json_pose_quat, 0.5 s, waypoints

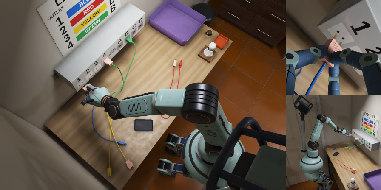R 611 -41 1052, 80 -33 -50, -15 -92 37, 11, tips 0 -19 146, 2 1 138, -16 11 146. Base. Camera 267 280 1978, 9 -38 -92, -94 -33 4
{"arm": {"position": [0.611, -0.041, 1.052], "rotation": [0.202, 0.867, 0.022, 0.455], "gripper": 0.011, "thumb": [0.000, -0.019, 0.146], "index": [0.002, 0.001, 0.138], "middle": [-0.016, 0.011, 0.146]}, "base": [0.000, 0.000, 0.000]}

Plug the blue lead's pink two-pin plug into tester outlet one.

{"arm": {"position": [0.622, -0.046, 1.053], "rotation": [0.210, 0.866, 0.037, 0.453], "gripper": 0.000, "thumb": [0.000, -0.004, 0.139], "middle": [-0.004, -0.008, 0.137]}}
